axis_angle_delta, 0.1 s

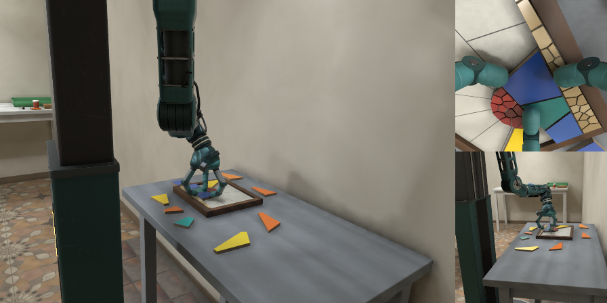R 256 211 825, -1 -1 -100, -53 85 0, 48, tips 0 -32 137, 28 16 136, -28 16 137. Base. Camera -176 -701 1230, 47 84 -25, 88 -48 4

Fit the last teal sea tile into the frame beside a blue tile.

position: -0.2 -0.2 0.8; rotation: 0.36 -0.82 0.44 1.7; gripper: 4.8; thumb: 0.0 0.0 0.0; index: 0.0 0.0 0.0; middle: 0.0 0.0 0.0
